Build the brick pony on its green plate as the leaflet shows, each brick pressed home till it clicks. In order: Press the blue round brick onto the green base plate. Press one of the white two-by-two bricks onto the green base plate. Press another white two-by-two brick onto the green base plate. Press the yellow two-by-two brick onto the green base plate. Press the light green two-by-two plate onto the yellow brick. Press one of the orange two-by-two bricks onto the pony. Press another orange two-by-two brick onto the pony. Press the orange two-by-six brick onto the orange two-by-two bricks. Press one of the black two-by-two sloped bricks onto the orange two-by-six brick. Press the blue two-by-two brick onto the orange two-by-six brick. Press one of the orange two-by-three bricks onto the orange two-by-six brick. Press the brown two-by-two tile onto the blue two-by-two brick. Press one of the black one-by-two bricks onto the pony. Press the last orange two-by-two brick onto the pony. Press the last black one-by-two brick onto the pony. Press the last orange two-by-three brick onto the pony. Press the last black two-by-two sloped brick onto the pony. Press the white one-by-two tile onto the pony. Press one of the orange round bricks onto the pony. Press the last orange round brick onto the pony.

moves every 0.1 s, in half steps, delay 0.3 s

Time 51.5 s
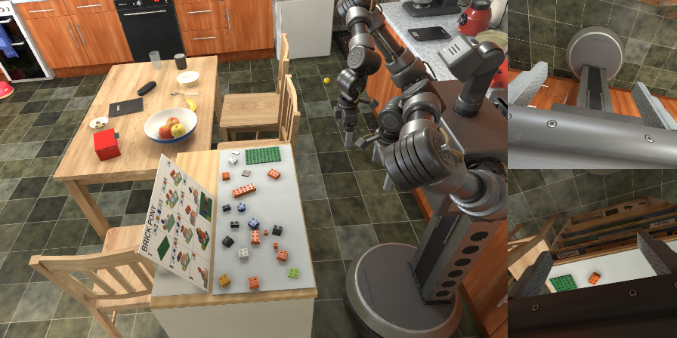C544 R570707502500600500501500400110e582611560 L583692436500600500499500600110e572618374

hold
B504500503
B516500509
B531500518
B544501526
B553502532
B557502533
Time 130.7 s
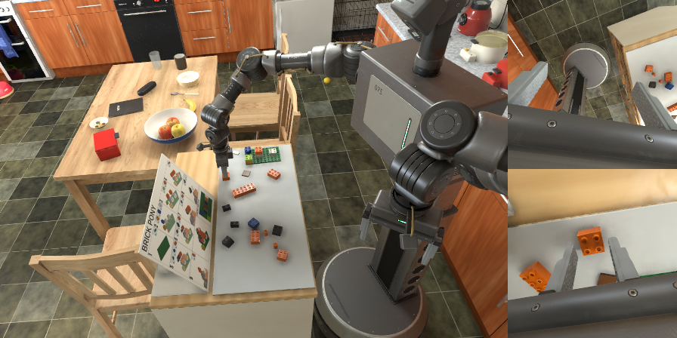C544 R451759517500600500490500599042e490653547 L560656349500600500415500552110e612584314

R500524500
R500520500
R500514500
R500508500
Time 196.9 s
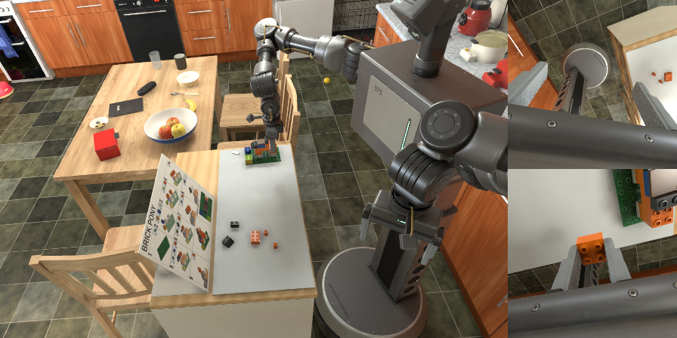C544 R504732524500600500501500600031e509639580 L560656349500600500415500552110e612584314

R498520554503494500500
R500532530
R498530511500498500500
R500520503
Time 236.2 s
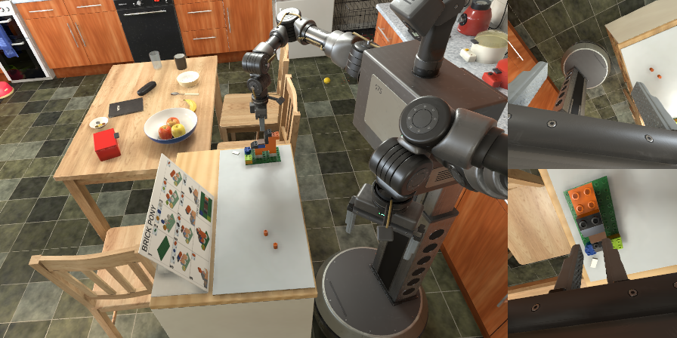C544 R492728549500600500497500400026e528638594 L553656353500600500418500558110e602584315

R413576518501532502500
R420572517501530502500
R432570513501528502500
R450562510500522503500
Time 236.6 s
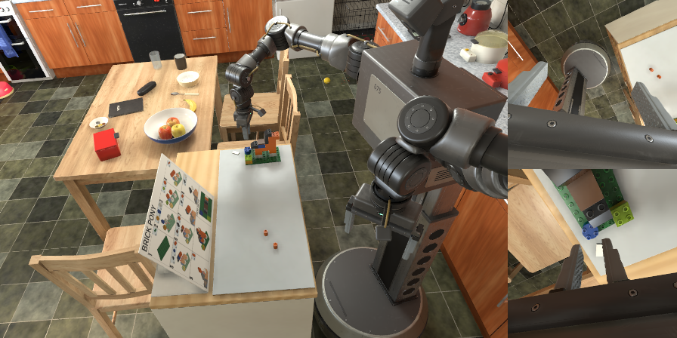C544 R474741553500600500476500403026e518642587 L553656353500600500418500558110e602584315

R468552507500518503500
R485536504
R496522501500504500500
R500510500500502500500
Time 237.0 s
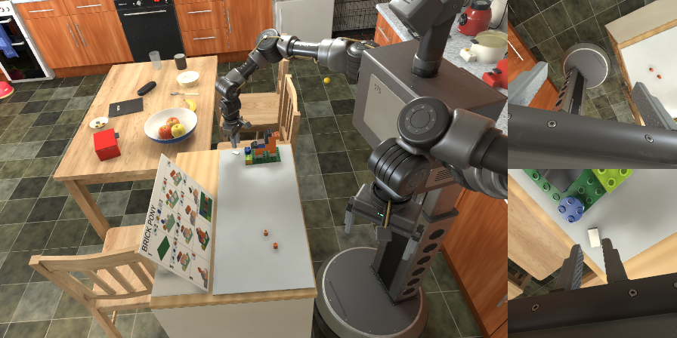C544 R462755555500600500458500409026e509650576 L553656353500600500418500558110e602584315

R500502500
hold
hold
R500512500
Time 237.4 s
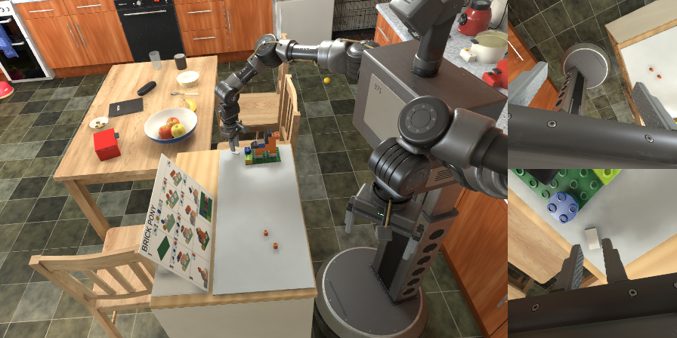C544 R461759556500600500455500411026e507653573 L553656353500600500418500558110e602584315

R500524500500502500500
R502532499
R500528500
R500520500
R500512500
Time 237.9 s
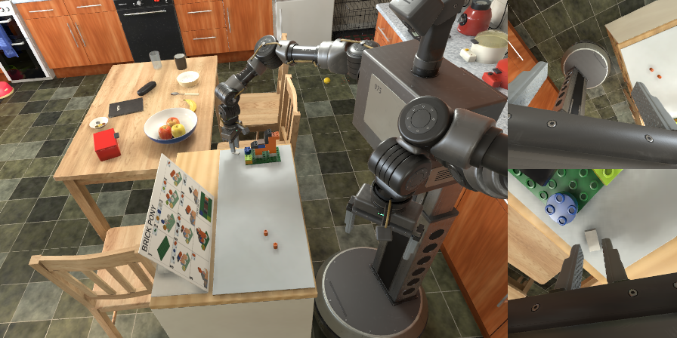C544 R461761556500600500455500411026e507655573 L553656353500600500418500558110e602584315

hold
hold
hold
R500500500500500500474
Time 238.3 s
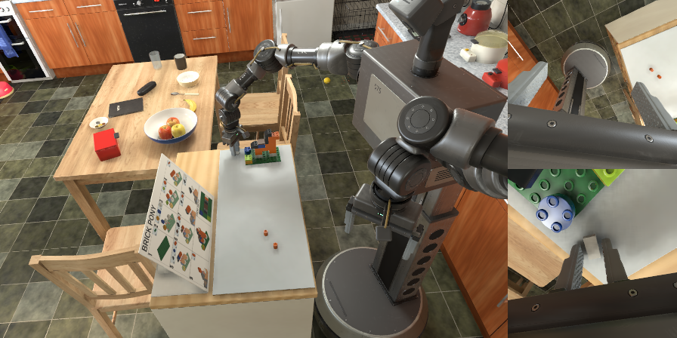C544 R461766556500600500454500411026e506658571 L553656353500600500418500558110e602584315

hold
hold
hold
hold
hold
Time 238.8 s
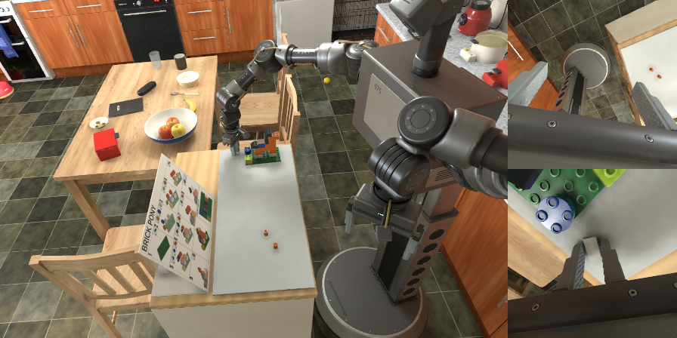C544 R461766556500600500454500411016e506658571 L553656353500600500418500558110e602584315

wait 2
R494480499e496482501
R488462497
R468456491
R453468488
R453492488
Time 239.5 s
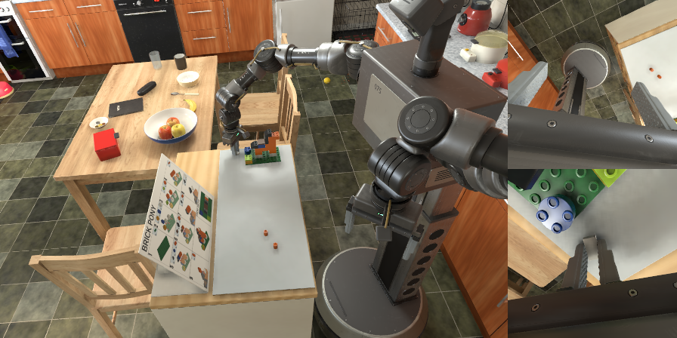C544 R461765556500600500455500411015e506657571 L553656353500600500418500558110e602584315

R467514492
R486524498
R496518501
R502510499
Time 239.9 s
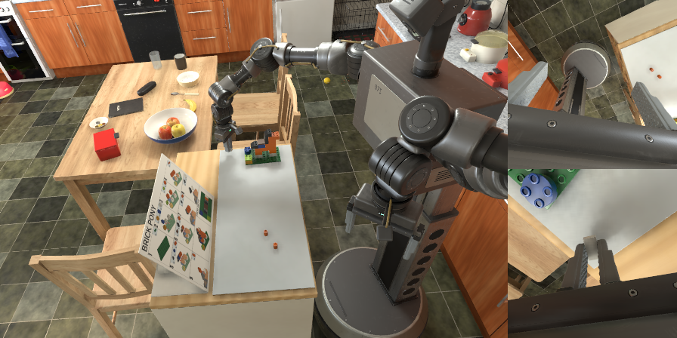C544 R453759553500600499454500411015e502654566 L553656353500600500418500558110e602584315

R502504499
R500510500
R500518500
R500518500
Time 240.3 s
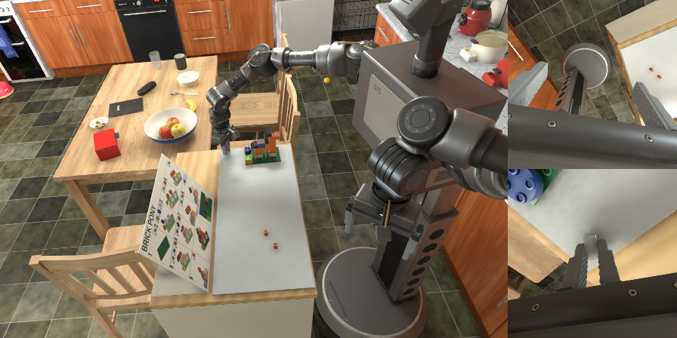C544 R451763553500600500454500411015e501657563 L553656353500600500418500558110e602584315

R500514500
hold
hold
hold
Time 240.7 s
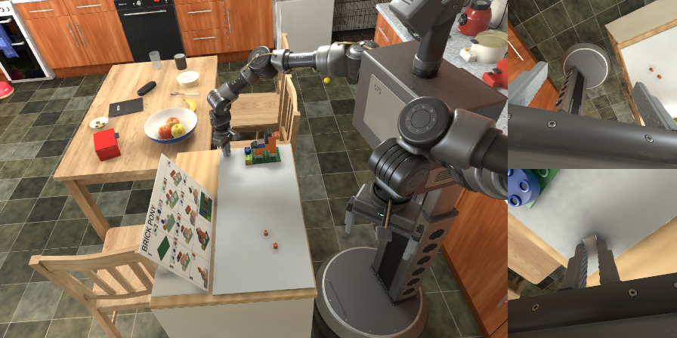C544 R451765553500600500454500411015e501659562 L553656353500600500418500558110e602584315

hold
hold
R500500500500500500510
R500500500500500500508
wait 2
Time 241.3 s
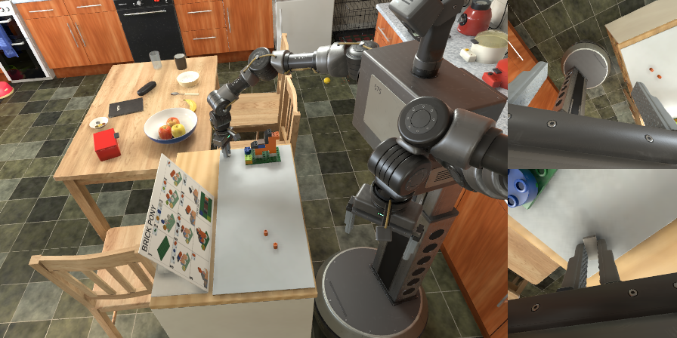C544 R451766553500600500454500411015e500660561 L553656353500600500418500558110e602584315

hold
hold
hold
hold
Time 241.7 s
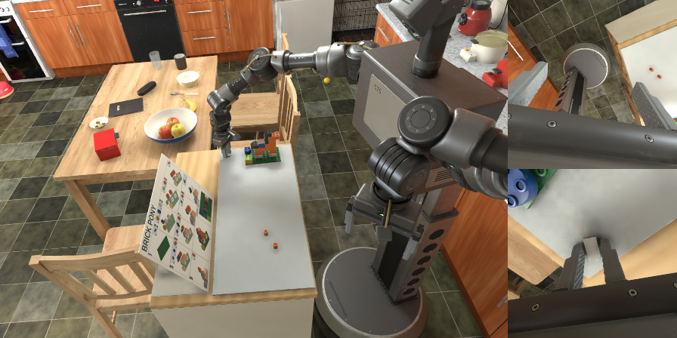C544 R451766553500600500454500411023e500660561 L553656353500600500418500558110e602584315

R500490500500496500500
R500480500500490500500
R500482500501478502500
R501490502500468500519
R501494502500464500500
R498494501500462500500e495484496
R500494500500462500500
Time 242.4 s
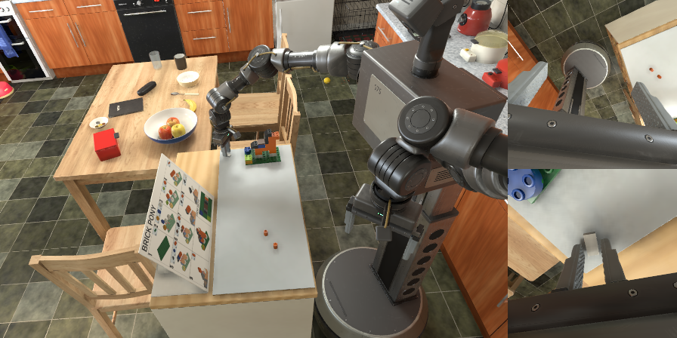C544 R451763553500600500461500408023e501658562 L553656353500600500418500558110e602584315

R502494499500462500500
R500494500500462500500
R501496502500462500500
R500496500500462500500
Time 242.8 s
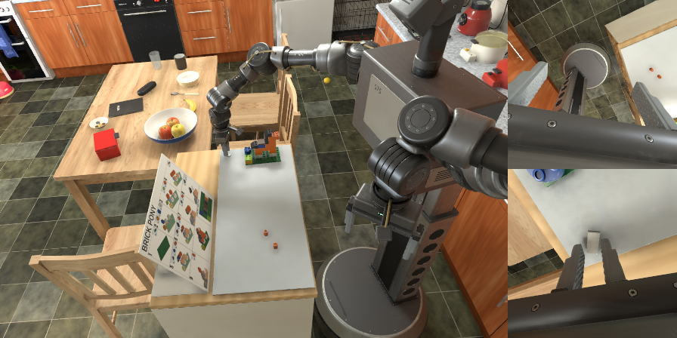C544 R451762553500600500487500401023e500655562 L553656353500600500418500558110e602584315

R500494500500462500500e502498503
R499494498500462500500
R501496502500464500500
R500494500500464500500e498498501
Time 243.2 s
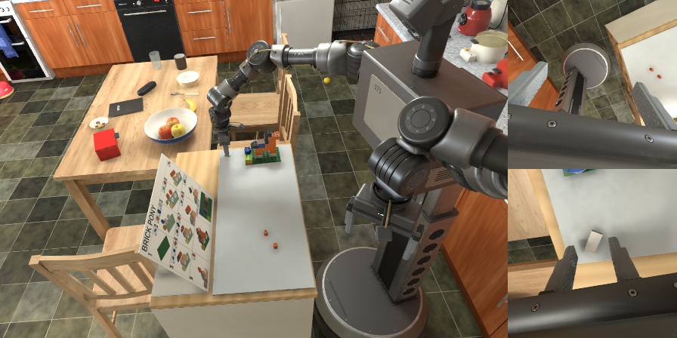C544 R451761553500600500515500401042e500654562 L553656353500600500418500558110e602584315

R502494499500462500500
R502494499500462500500
R500494500500462500500e501498502
R500494500500462500500
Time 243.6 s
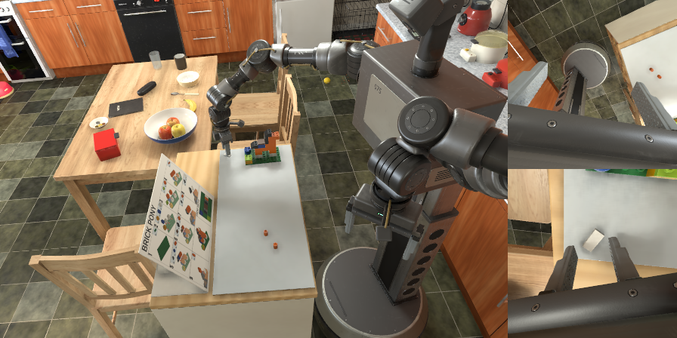C544 R451760553500600500540500409042e500653563 L553656353500600500418500558110e602584315

R500496500500462500500
R500496500500462500500
R500494500500462500500e502498503
R500496500501464502500
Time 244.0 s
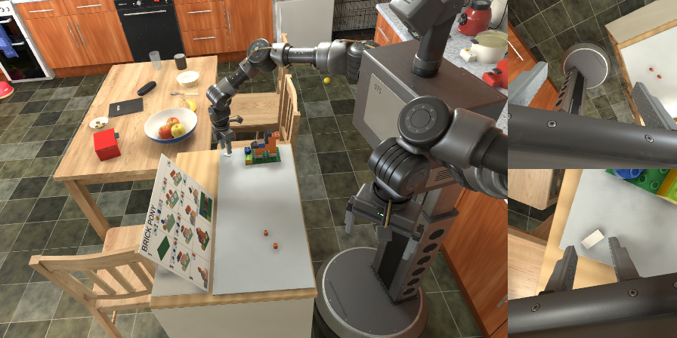C544 R451759553500600500561500421042e500652563 L553656353500600500418500558110e602584315

R500498500501466502500
R500502500500472500500
R502504499500484500500
R502504499500494500500
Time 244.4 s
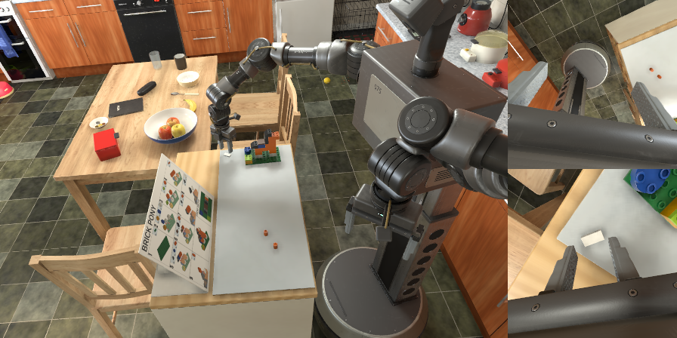C544 R451758553500600500582500443042e500652564 L553656353500600500418500558110e602584315

R500502500
hold
hold
hold
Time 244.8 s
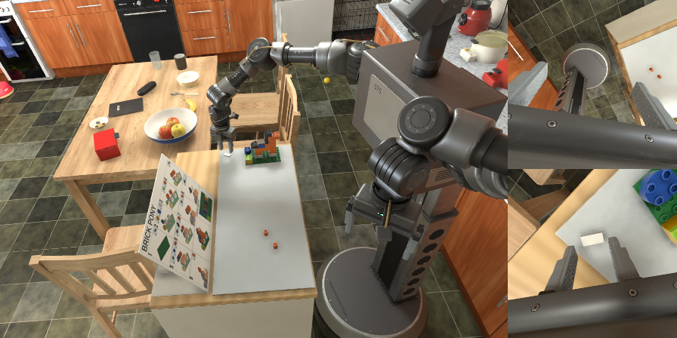C544 R451759553499600500589500454042e500651563 L553656353500600500418500558110e602584315

R502512499
R502524499
R500530500
R500528500
R500522500
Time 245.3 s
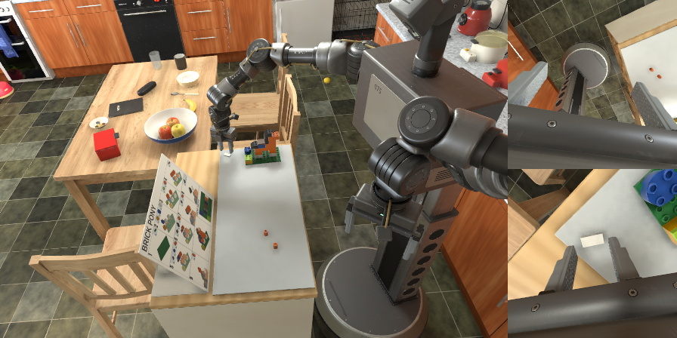C544 R451761553500600500589500454042e500652563 L553656353500600500418500558110e602584315

R500514500
R499504498500500500500
hold
hold
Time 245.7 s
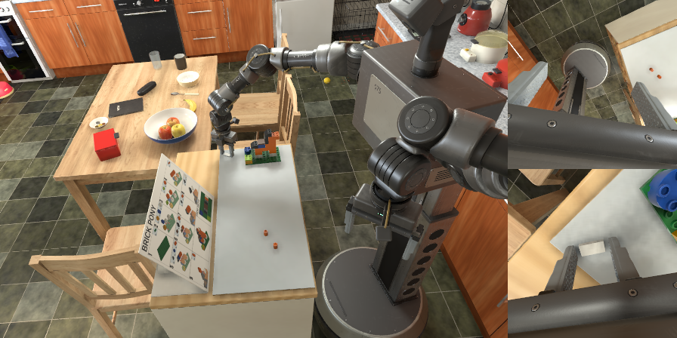C544 R451766553500600500589500454042e499656561 L553656353500600500418500558110e602584315

R501500502500500500460
R501500502500500500460
R500500500500500500460
R500500500
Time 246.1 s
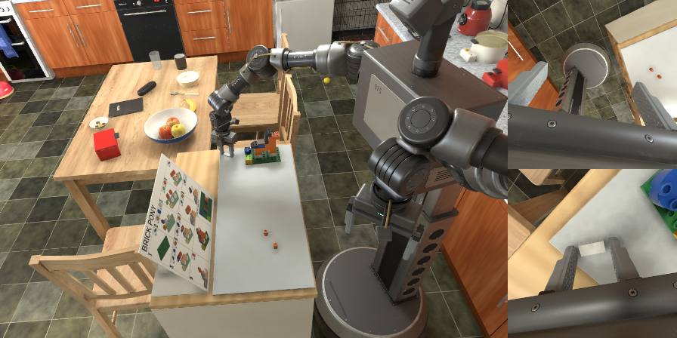C544 R451766553500600500589500454042e499657560 L553656353500600500418500558110e602584315

hold
hold
R500476500500506500500
R503446500500514500500
R504416499500524500500
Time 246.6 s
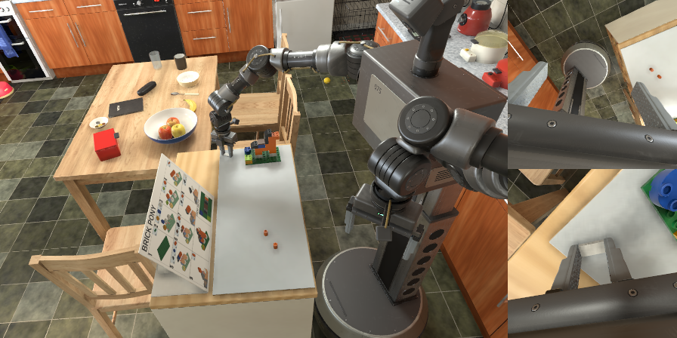C544 R451766553500600500589500454031e499657560 L553656353500600500418500558110e602584315

R514400499500532500500
R535398496500538500500
R559408496500538497500
R582426496500540497500
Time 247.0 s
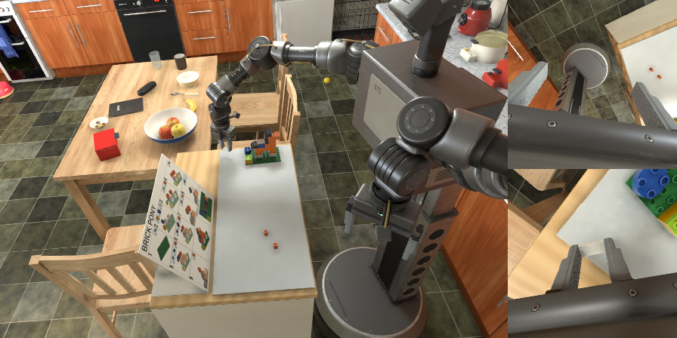C544 R451754553499600500583501444031e501651565 L553656353500600500418500558110e602584315

R598440494499540498500
R610452493499540498500
R611456492499540498500e564484559 Le498500501
R613458491499542498500e563486550
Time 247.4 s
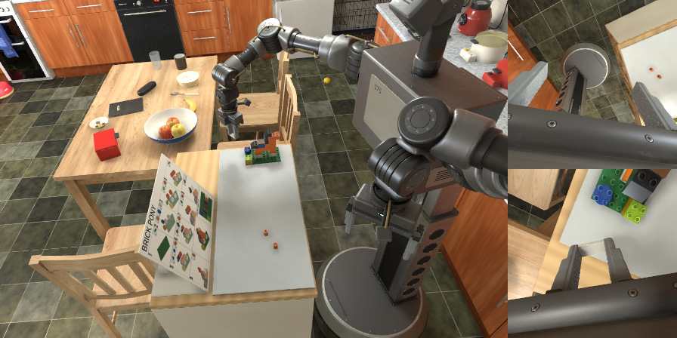C544 R464736552499600501564501423031e510641578 L553656353500600500418500558110e602584315

R613460491500542497500
R608466491500538497500
R602478493499536498500
R585500494499532498500
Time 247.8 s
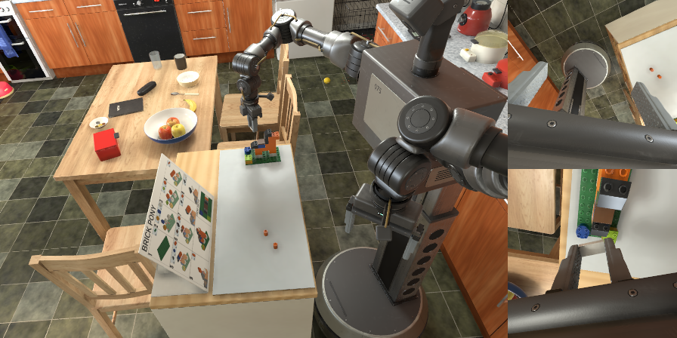C544 R487727550499600500539501408031e523637591 L553656353500600500418500558110e602584315

R566524495499526498500
R539544498500520497500
R517550500499516498500
R504538499
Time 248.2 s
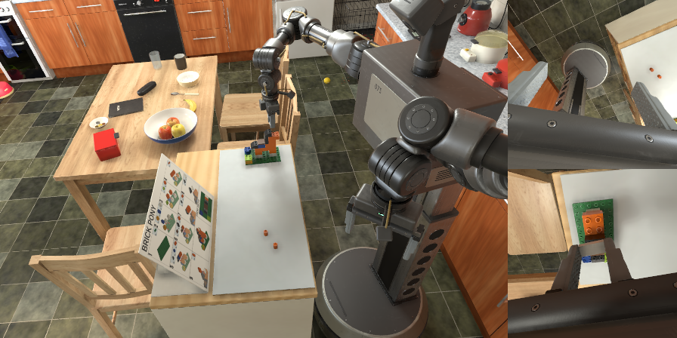C544 R506724549499600500516500401031e534638598 L553656353500600500418500558110e602584315

R502522499
R502510499500500500500
hold
hold
